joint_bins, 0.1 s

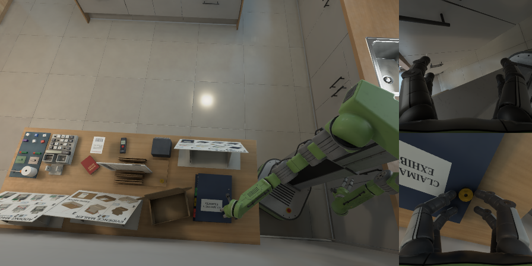R joints 22 -3 36 55 34 -107 -130, 466 -355 820, 0 0 -100, -79 62 0, 33, tips 18 -25 147, 18 25 147, -18 25 146, -18 -24 146. L joints -13 -35 8 66 41 -115 -136, -102 225 698, -81 13 -57, 57 -2 -82, 126, tips 19 74 147, 18 -74 146, -18 -74 147, -18 74 147. Torso joints 821. Base. Camera 596 -492 2199, -31 -20 -93, -54 84 0

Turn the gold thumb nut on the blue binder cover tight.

128 126 126 133 129 126 87 48 128 129 128 128 127 128 128 127 128 128 129 128 128 128 128 128 128 128 128 255 128 128 128 128 128 128 128 128 128 128 128 128 128 128 128 128
